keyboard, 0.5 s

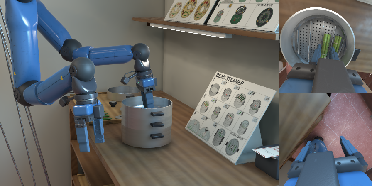R -137 409 1081, 13 98 -12, -32 -7 -95, 94. L 42 403 1499, 16 99 5, 32 0 -95, 31. Base. Camera 559, 0 23 97, 100 -1 0

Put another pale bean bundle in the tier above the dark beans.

L> a25 r43 w46
